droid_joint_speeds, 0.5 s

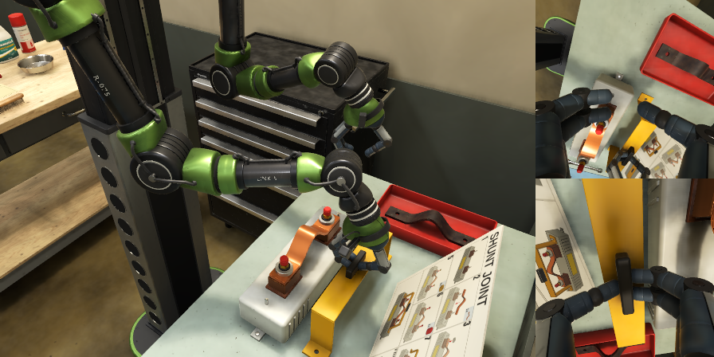R joints -27 13 85 -17 -66 -151, 549 -12 977, -8 0 -100, -100 0 8, 8, tips 0 -12 128, 12 13 130, -12 13 130. L joints -6 -12 129 -16 -80 -157, 429 218 1082, 0 0 -100, 94 34 0, 28, tips 0 23 129, 12 -22 131, -12 -22 131. Torso joints 816. Base. Camera 755 -584 1683, -47 63 -62, 81 58 -2

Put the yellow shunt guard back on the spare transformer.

[-0.02, -0.02, 0.29, 0.02, -0.26, -0.06, 1.00, 0.000, -0.001, 0.002, 0.000, -0.003, -0.001, 0.000, 0.000, 0.000, 0.00, 0.00, 0.00, 0.00, 0.00, 0.00, 0.78, 0.000, 0.000, 0.000, 0.000, 0.000, 0.000, 0.000, 0.000, 0.000, 0.000, 0.000, 0.000, 0.000]
